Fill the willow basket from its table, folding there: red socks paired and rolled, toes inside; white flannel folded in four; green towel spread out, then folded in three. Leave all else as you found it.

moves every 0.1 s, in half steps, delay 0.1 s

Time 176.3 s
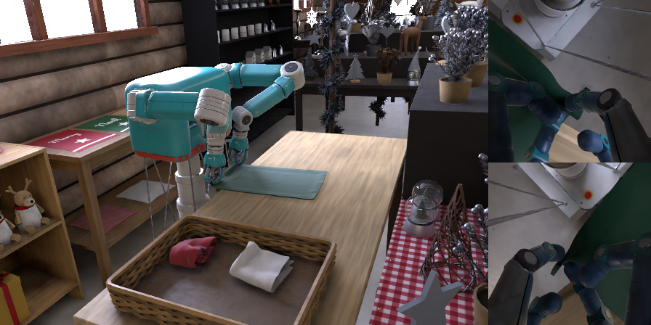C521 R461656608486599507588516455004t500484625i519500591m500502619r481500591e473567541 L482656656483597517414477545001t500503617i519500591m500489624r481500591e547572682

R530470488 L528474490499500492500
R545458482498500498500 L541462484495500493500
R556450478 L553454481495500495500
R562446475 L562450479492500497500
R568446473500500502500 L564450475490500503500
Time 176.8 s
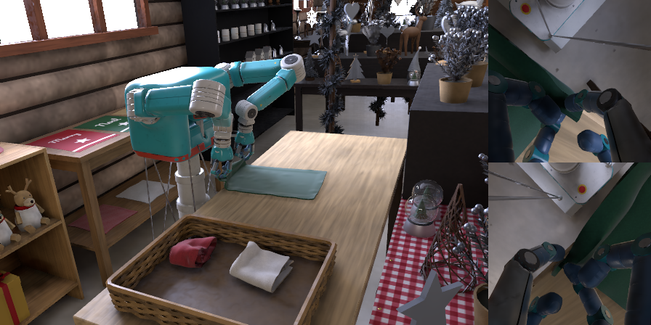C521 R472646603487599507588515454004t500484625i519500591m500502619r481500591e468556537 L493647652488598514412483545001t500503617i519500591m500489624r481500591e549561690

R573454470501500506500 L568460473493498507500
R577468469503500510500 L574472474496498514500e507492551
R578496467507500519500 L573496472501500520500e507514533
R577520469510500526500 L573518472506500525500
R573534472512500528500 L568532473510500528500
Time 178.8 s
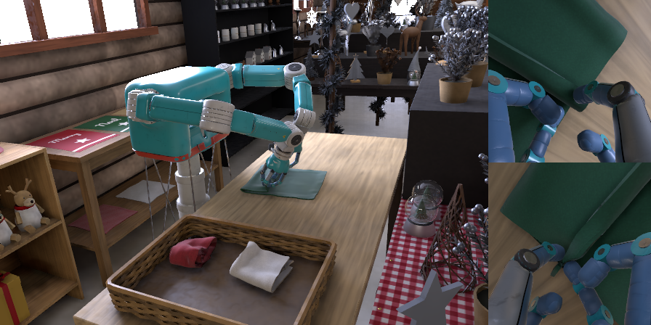C521 R513653587462591516581541457004t500484625i519500591m500502619r481500591e476575544 L531653637463591516419459543022t500517619i519500591m500481623r481500591e551575696

hold
hold
hold
Lt500501500
hold
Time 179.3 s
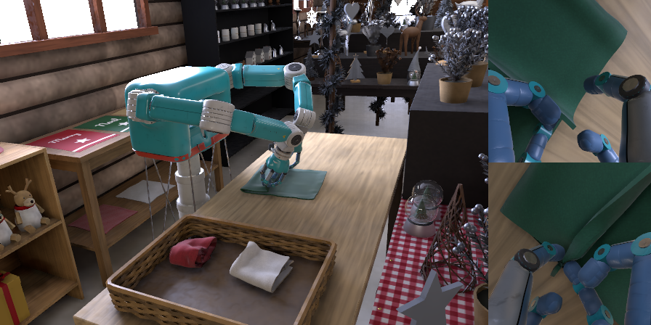C521 R513653587462591516581541457004t500484625i519500591m500502619r481500591e476575544 L531653637463591516419459543037t500527621i519500591m500477623r481500591e551575696

hold
Rt500488500m500510503
Rm500507500
Rt500488500m500507500
Rt500490499m500508501
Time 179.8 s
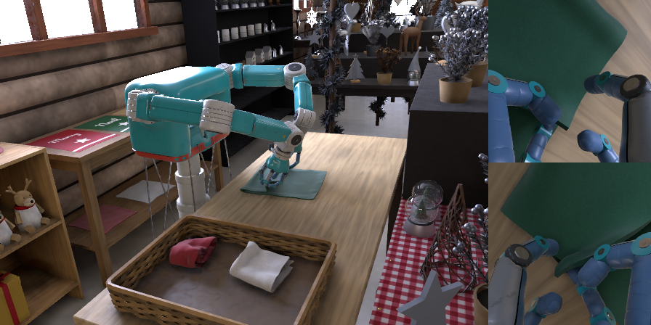C521 R513653587462591516581541457021t500473625i519500591m500508620r481500591e476575544 L531653637463591516419459543037t500527621i519500591m500477623r481500591e551575696

Rt500494498m500510503
Rt500497498m500511503
Rt500502498m500511502
Rt500504497
Rt500504497
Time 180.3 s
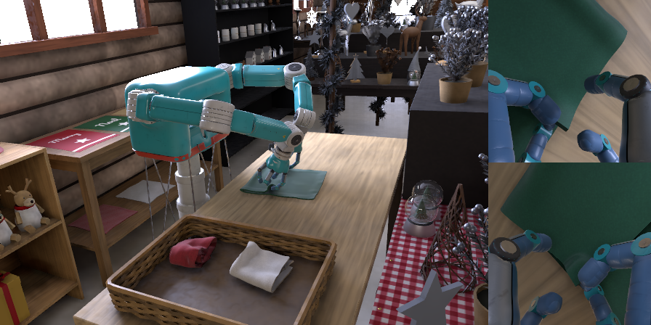C521 R513653587462591516581541457038t500470622i519500591m500521623r481500591e476575544 L531653637463591516419459543037t500527621i519500591m500477623r481500591e551575696

Rt500504498
Rt500502499
hold
R500496500 L502498500
R515496494499500496500t500499501e507492509 L515496494499500496500
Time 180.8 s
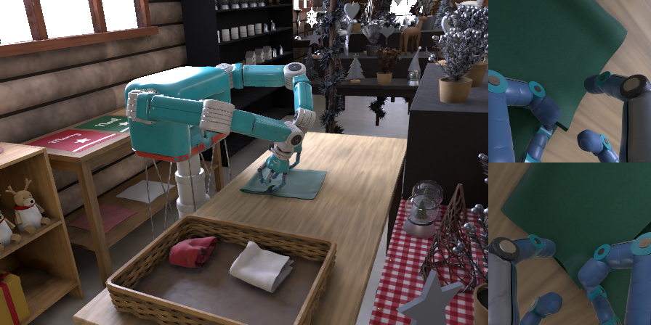C521 R513653586462591516581541457036t500474620i519500591m500523623r481500591e476575544 L532653637463591516419459543037t500527621i519500591m500477623r481500591e551575696

R532494488497500492500 L530494486497500493500
R541490484495500489500 L541490484495500489500e498488486
R541486482494500485500 L541486484494500485500
R530470486491498478500 L530470486491500478500
R520454491488500472500 L520454491488500472500
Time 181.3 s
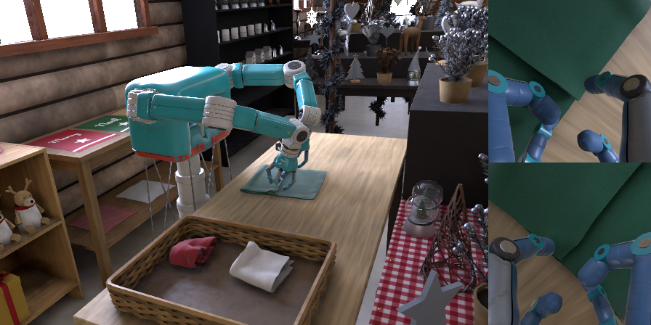C521 R523650582474596511585528456037t500472621i519500591m500523623r481500591e477571545 L541650633474596512415472545037t500527621i519500591m500477623r481500591e550571694

R513444496486500468500 L513444494486500468500
R511446495486500468500 L511446495486500468500
R509456495490500474500 L508456497490500474500
R506468499492500483500 L506470499492500483500
R502482500 L502482498
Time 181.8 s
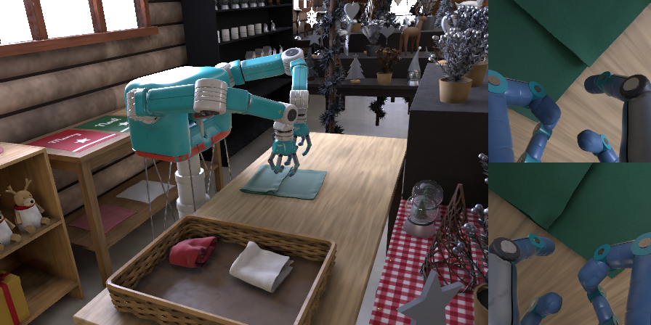C521 R527638580499600500589501454037t500472621i519500591m500523623r481500591e472558541 L545638631499600501411499546037t500527621i519500591m500477623r481500591e550559699

L500492500
hold
hold
B501500501
B509500509
